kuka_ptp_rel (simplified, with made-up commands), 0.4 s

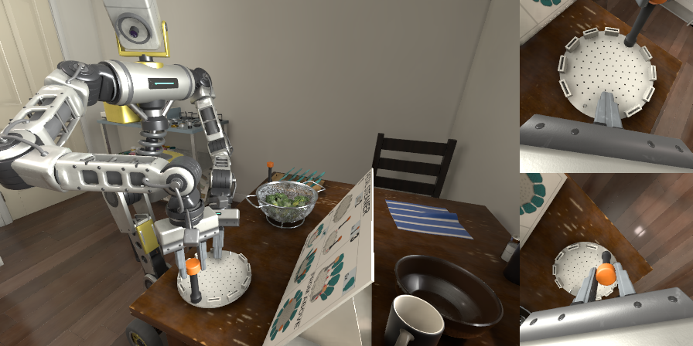R joints 53 48 -62 85 66 -87 58, 479 -295 111, 0 0 -100, -43 -90 0, 30. L joints 27 -8 -53 69 22 -57 -10, 435 -164 34, 29 -51 -81, -87 -50 0, 0. Torso joints 463. Base. Camera 796 -573 484, -46 81 -37, 87 49 1

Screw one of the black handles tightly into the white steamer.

R: PTP_REL {A1 -0.87, A2 -0.69, A3 1.50, A4 -0.37, A5 -1.01, A6 -0.99, A7 20.98}
R: GRIP(0.1)
L: PTP_REL {A1 0.03, A2 -0.01, A3 0.03, A4 -0.15, A5 0.09, A6 0.09, A7 -0.08}
